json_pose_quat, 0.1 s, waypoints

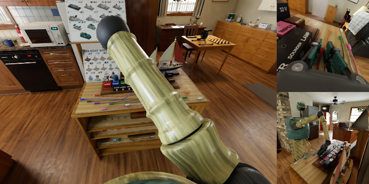R 657 -588 45, -32 -88 -36, -94 35 -1, 17. Base. Head -29 39. Camera 125 -42 620, 67 -38 -64, -49 -87 0
{"arm": {"position": [0.657, -0.588, 0.045], "rotation": [0.461, 0.471, -0.678, 0.325], "gripper": 0.017}, "base": [0.000, 0.000, 0.000], "head": [-0.514, 0.689]}

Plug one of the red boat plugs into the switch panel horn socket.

{"arm": {"rotation": [0.460, 0.470, -0.679, 0.326], "gripper": 0.000}, "head": [-0.519, 0.679]}
